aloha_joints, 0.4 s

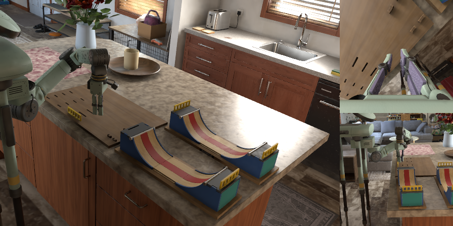R joints -23 109 57 119 56 107 -54, 474 -231 113, 1 -1 -100, -81 -59 -1, 21. Torso joints 610. Base. Camera -341 -1360 837, 67 58 -46, 69 -71 10
[-0.400, 1.906, 0.989, 2.081, 0.983, 1.865, -0.935, 0.17, 0.610, 0.000, 0.000, 0.000]

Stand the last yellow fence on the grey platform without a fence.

[-0.664, 1.885, 0.904, 2.244, 0.886, 1.842, -0.543, 0.17, 0.610, 0.000, 0.000, 0.000]
